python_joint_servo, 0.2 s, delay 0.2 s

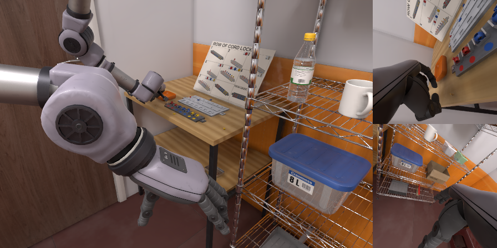R joints -58 0 137 0 -42 0, 167 -271 969, 0 0 -100, 100 0 0, 96, tips 15 -12 123, 26 105 124, 5 106 125, -16 106 122, -40 102 103. L joints -28 22 75 -48 -62 85, 164 591 845, -35 51 -79, -58 -78 -24, 4, tips 15 -33 108, 22 -60 110, 5 -43 74, -11 -40 66, -27 -38 59. Torso joints 638. Base. Camera 131 -546 1273, 15 88 -45, 98 -17 -1
right.servo_j([-1.010, 0.000, 2.392, 0.000, -0.737, 0.001])
right.gripper.move(0.096)
right.move_thumb(0.015, -0.012, 0.123)
right.move_index(0.026, 0.105, 0.124)
right.move_middle(0.005, 0.106, 0.125)
right.move_ring(-0.016, 0.106, 0.122)
right.move_little(-0.040, 0.102, 0.103)
left.servo_j([-0.495, 0.388, 1.301, -0.842, -1.085, 1.489])
left.gripper.move(0.004)
left.move_thumb(0.015, -0.033, 0.108)
left.move_index(0.022, -0.060, 0.110)
left.move_middle(0.005, -0.043, 0.074)
left.move_ring(-0.011, -0.040, 0.066)
left.move_little(-0.027, -0.038, 0.059)
torso.move(0.638)
base.move(0.000, 0.000, 0.000)

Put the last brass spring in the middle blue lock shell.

right.servo_j([-1.010, 0.001, 2.393, -0.001, -0.737, 0.002])
left.servo_j([-0.518, 0.460, 1.436, -0.483, -1.190, 1.725])
